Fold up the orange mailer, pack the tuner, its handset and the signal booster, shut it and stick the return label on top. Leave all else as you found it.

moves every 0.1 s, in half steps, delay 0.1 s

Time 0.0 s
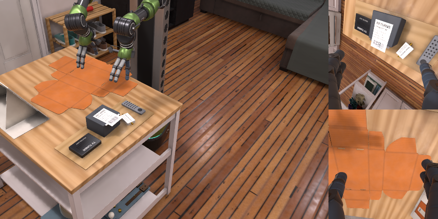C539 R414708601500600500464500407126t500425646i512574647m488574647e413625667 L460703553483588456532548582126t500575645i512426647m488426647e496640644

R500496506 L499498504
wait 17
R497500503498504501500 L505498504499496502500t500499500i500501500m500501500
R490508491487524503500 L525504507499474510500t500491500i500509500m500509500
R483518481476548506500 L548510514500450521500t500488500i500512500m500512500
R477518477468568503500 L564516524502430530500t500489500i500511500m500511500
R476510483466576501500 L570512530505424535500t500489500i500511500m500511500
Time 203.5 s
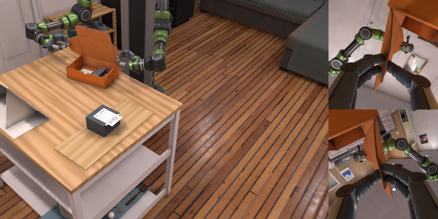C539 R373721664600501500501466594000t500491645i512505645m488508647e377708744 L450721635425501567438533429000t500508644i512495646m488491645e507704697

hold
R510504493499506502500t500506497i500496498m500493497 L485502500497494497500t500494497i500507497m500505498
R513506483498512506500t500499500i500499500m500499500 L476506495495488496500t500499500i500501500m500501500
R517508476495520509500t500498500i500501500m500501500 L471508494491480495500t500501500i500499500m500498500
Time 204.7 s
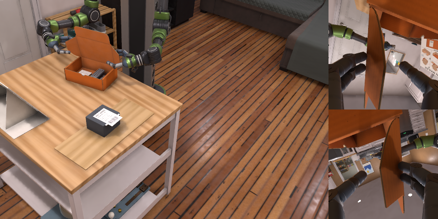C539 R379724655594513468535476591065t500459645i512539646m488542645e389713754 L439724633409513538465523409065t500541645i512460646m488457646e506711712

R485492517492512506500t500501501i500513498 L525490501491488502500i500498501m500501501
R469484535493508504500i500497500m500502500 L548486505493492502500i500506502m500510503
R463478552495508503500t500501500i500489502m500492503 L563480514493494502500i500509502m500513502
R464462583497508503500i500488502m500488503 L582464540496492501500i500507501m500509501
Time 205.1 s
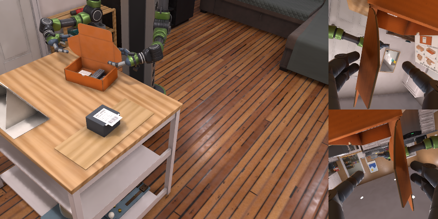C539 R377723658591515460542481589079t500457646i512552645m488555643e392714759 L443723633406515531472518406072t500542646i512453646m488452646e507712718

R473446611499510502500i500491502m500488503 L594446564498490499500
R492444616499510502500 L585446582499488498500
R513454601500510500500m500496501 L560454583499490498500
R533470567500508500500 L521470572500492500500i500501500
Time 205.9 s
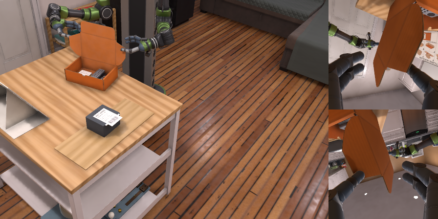C539 R379712680586517452551483584066t500458645i512541647m488541647e408715773 L456712651404517521482517403067t500543646i512459647m488459646e509715741

R527500472 L461500497t500498500
R528500473 L461500497
R530500475 L461500499
R531500478 L462502504
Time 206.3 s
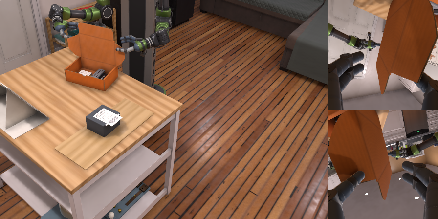C539 R384712675586517451551482584066t500458645i512541647m488541647e408715774 L449712650404517521481517403066t500542646i512459647m488459646e509715741

R530502481 L465502507
R522502488 L477502508
R514500494 Lt500500499
hold
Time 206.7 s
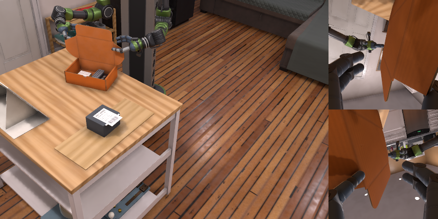C539 R388713672586517451551483584065t500459645i512541647m488541647e408715776 L444713651404517521481517403066t500542646i512459647m488459646e509715741

hold
Rt500498501
hold
R504500499500498500500t500505500i500495500m500495500 L495500503t500499501i500505500m500505500
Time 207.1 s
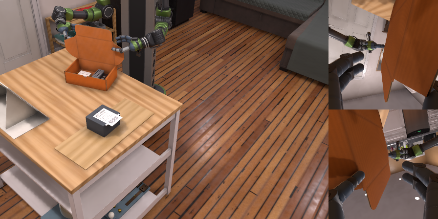C539 R389713672586517451551483584066t500458646i512541647m488541647e408715776 L444713651404517521482517403066t500542645i512459647m488459646e509715741

R512500495500496500500t500505500 L486500504501502502500
R519500493499494498500m500495500 L481500507501504502500i500505500m500505500
R523500492t500505500i500495500m500495500 L479500509501506504500i500505500m500505500
R523502492497496495500t500505500i500495500m500495500 L481502509501504504500i500505500m500505500
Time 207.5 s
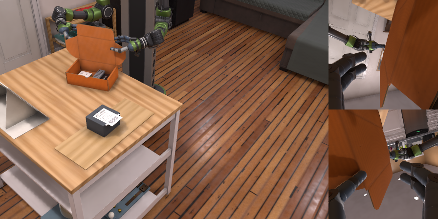C539 R390713671587516453550482585058t500462646i512536647m488537647e408715776 L442713652404516523480517403061t500541646i512463647m488463646e508715741

R523502494497498495500t500505500i500495500m500495500 L481504507502502507500i500505500m500505500
R519504493498498493500t500505500i500494500m500495500 L484504506i500505500m500505500
R514504494498496493500t500505500i500494500m500495500 L484504504502502507500i500505500m500505500
R510504493498496493500t500505500i500494500m500495500 L487502503502502507500i500505500m500505500
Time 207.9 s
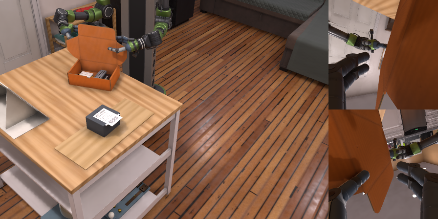C539 R394713670588513454548482586047t500467646i512531647m488531647e408715776 L439713653404513524478517404055t500541646i512469647m488468647e508715741

R508502494497498495500t500505500i500494500m500495500 L487502503504502507500i500505500m500505500
R507502496499498496500t500505500i500494500m500495500 L489502501i500505500m500505500
R505502497t500505500i500494500m500495500 L491502502503502503500i500505500m500505500
R505502495499498496500t500505500i500494500m500495500 L494502500501502502500i500505500m500505500
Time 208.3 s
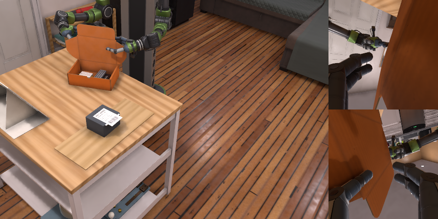C539 R395714668589509455546481587034t500473646i512524647m488526647e407715776 L436714653404509526476518405049t500541646i512474647m488474647e508715740

R504502495499498496500t500505500i500494500m500495500 L496502499501502502500i500505500m500505500
R504502495499498496500t500505500i500494500m500495500 L496502499501502504500i500505500m500505500
R501502496497498495500t500505500i500494500m500495500 L497502497502502507500i500505500m500505500
R499502496499498496500t500505500i500494500m500495500 L497502497i500505500m500505500
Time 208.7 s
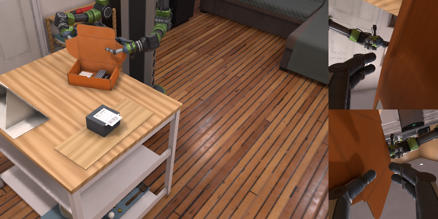C539 R395714667590507456544481587022t500479646i512517647m488520647e406715775 L436714652404507527475519405044t500541646i512480647m488480647e508715739

R499502496499498496500t500505500i500494500m500495500 L497504497503502503500i500505500m500505500
R499502496t500505500i500494500m500495500 L497502495501502502500i500505500m500505500
R497502495499496496500t500505500i500494500m500495500 L497502495503504505500i500505500m500505500
R496502493t500505500i500494500m500495500 L498502493i500505500m500505500
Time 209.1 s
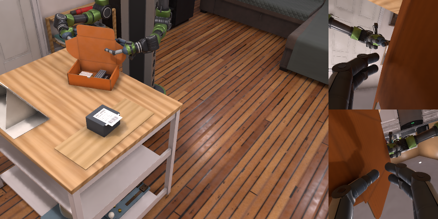C539 R395715666590505457543480588011t500485646i512511647m488515647e406715774 L435715651404505528473519406038t500541646i512485647m488485647e508715737

R496502493t500505500i500494499m500495500 L498504493503502503500i500505500m500505500
R496502493501498498500t500505500m500495500 L498502493503502503500i500505500m500505500
R497502495499498496500t500505500m500495500 L498502493503502505500i500505500m500505500
R496502493502498494500t500505500i500499500m500495500 L498502493505502504500i500505500m500505500
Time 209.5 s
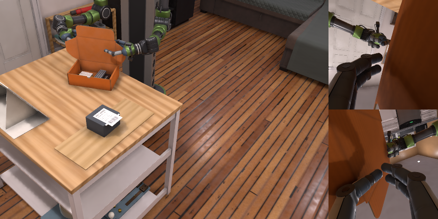C539 R394715665591503459541479589000t500491646i512505647m488509647e404715772 L435715650405503530471520406033t500541646i512491647m488491647e507715735

R494502490506498493500t500503499i500498499m500498499 L497504489510502501500t500499500i500501500m500501500
R494504486515500492500t500512494i500490496m500491496 L494506484516502496500t500490498i500506497m500506497
R493506481521500491500t500521487i500483491m500483491 L491506479523500494500t500497500i500502500m500503500
R491508474526500489500t500523486i500481490m500482491 L490508476527500491500t500495500i500502500m500500501
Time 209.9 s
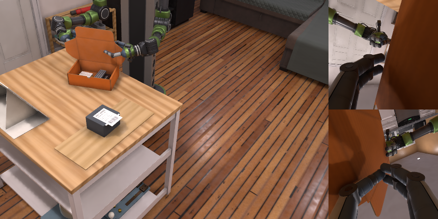C539 R394716663591501459539473588000t500496644i512503646m488504645e402715770 L434716648405502531471526408025t500537645i512495646m488494646e507715732

R489510472530500490500t500515491i500487493m500488494 L489512474530500490500t500496501m500499501
R488514470532500488500t500507496i500493496m500495497 L487514471532500488500
R486516469537500488500t500501499i500498499m500500501 L486518469537500488500t500495500m500500499
R486520467539500486500t500497501i500501500m500503501 L484522467540500484500t500495500
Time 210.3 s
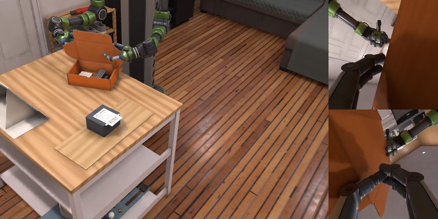C539 R392718658592502460537456582000t500498643i512502645m488503645e399715765 L432718643405503531473543414021t500532646i512495647m488492648e506714726

R486524467542500485500 L484526467544500483500t500495500
R488526468542500485500 L484528467544498483500t500495500
R488530470542500485500 L486530469544498485500t500495500
R490524476535500487500 L488528476535500487500t500495500
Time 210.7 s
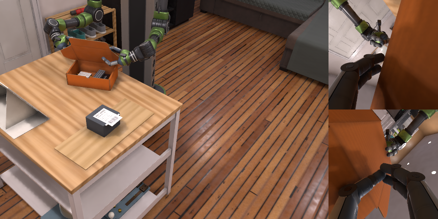C539 R390722652592503461532435569000t500495644i512503646m488505646e394714758 L430722637405504532478564426017t500526646i512494647m488490648e504712718

R494516484 Lt500495500
Lt500495500
Rm500499500 L498514499509502505500t500495500
Rm500499500 Lt500495500m500503499
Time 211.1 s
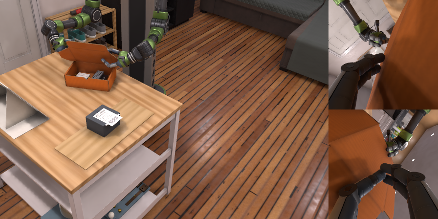C539 R388724650592504461529426560000t500496644i512504646m488505646e391713753 L429723635405508531484572433011t500521646i512495647m488490648e503711713

Lt500495500
Lt500495500
Lt500495500
R498502499t500498500i500501500m500501500 L500510500t500502500i500488500m500494499
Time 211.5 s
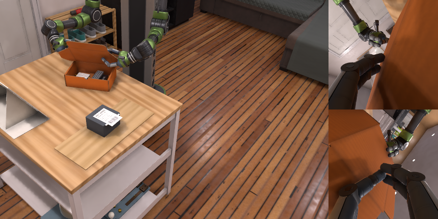C539 R388725650592504460529426560000t500496644i512504646m488505646e391713753 L429723635405508530485572433006t500515646i512494647m488489648e503711713

R488500507t500488502i500511502m500509501 L504504499t500512500i500477499m500483498
R469498514t500475502i500520502m500523502 L508498500506504508500t500521500i500468498m500477497
R445494524t500472502i500532501m500528501 L516496502502504509500t500520500i500476499m500477499
R427490529t500472500m500524500 L521494506497504510500i500487500m500486500
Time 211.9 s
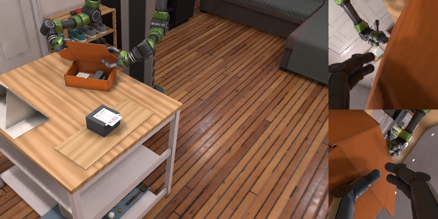C539 R385725651592504461529426560017t500482646i512515648m488517647e391713753 L429723634405508531484573433037t500527646i512472646m488474646e503711713

R410486531t500480499i500517499 L526492511490502507500m500494501
R400484530t500485498i500507499 L529488516483502508500
R397484527t500491499 L529486523474502505500
R407486520498498501500t500499500i500500499 L530486525471502506500
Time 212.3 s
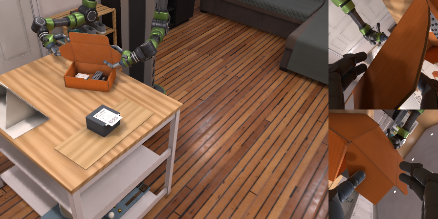C539 R370723656592504461529426560061t500458645i512536647m488536647e385712751 L434722636405507531481567429056t500537646i512464646m488464646e504711716

R435488509492494506500t500505501 L529486521472500505500
R463488500485488510500t500507501 L528490518476500504500
R481490493480486511500 L525492515481500503500
R488490490478486512500 L525494513482500503500
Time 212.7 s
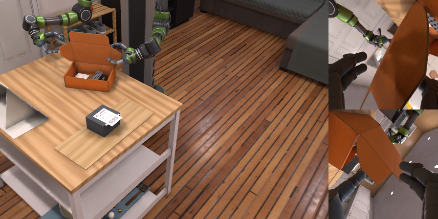C539 R359721657593505464528430565058t500461645i512536646m488536647e377709747 L438720639405509530479555419056t500537646i512464646m488464647e506713721

R490490491478486512500 L528494512484500504500
R490490493478484512500 L530496511487500503500
R490490493478484512500 L531496509487500503500
R488490490475484514500 L538496506487498503500
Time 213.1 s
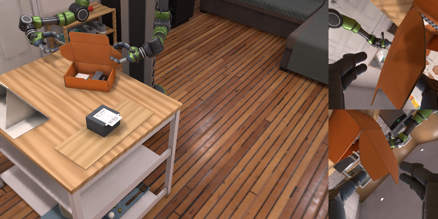C539 R357719656596507472527441576056t500463645i512536646m488536647e373707743 L443719641405511529479547415056t500537646i512464646m488464647e507714725

R487488488470482517500 L556494501481492501500
R485486487468480518500 L576492496477486502500
R486486490470480517500 L590488492472482503500
R490488493475482514500 L590488492472482503500
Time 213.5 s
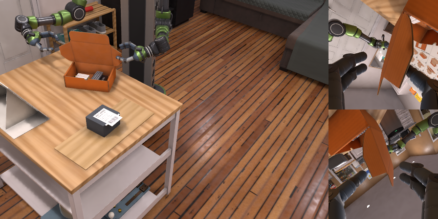C539 R355718654597512481522457587056t500463645i512536646m488536647e369704739 L452718640404513523483537409056t500537646i512464646m488464647e508714729

R493492496 L576490494477484502500
L557494495483488501500
R500498500 L534496499
hold
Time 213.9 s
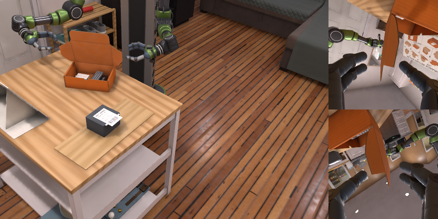C539 R354717653598515486519465592056t500463645i512536646m488536647e366702736 L464717639402514513491525404056t500537646i512464646m488464647e510715734

hold
hold
R516506467507494498500t500505500i500495501m500495500 L495506474503510503500t500495500i500505500m500505500
R529512435512488495500 L486512453507518504500
R542514433512486495500t500505500m500495500 L472514453507520504500t500495500m500505500
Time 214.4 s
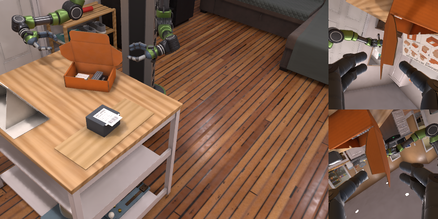C539 R354717652598515486518465592055t500463645i512535646m488536647e365701735 L465717638402514513490525404055t500536646i512464646m488465647e510715733

R546512455507488496500t500505500i500495500m500495500 L464512473505516504500t500495500i500505500m500505500
R547508482501490496500t500505500i500494500m500495500 L457508498501512502500t500495500i500505500m500505500
R546504498499490496500t500505500i500494500m500495500 L457502513499512504500t500495500i500505500m500505500
R541502503499490496500t500505500i500494500m500495500 L461502514499510502500t500494500i500505500m500505500
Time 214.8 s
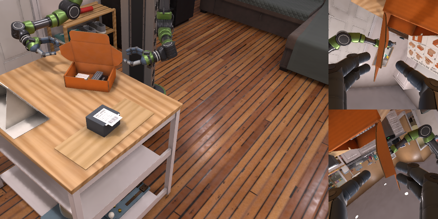C539 R361720643599512495510459591043t500470646i512529647m488530647e364697727 L460720632404511524480528406042t500530646i512470646m488471647e510713722

R535504502t500505500i500494500m500495500 L468502510499508502500t500494500i500505500m500505500
R523502498501496498500t500505500i500494500m500495500 L478502504t500494500i500505500m500505500
R517502499t500505500i500494500m500495500 L487502503499504502500t500494500i500505500m500505500
R508498500498498499500t500505500i500494500m500495500 Lt500494500i500505500m500505500
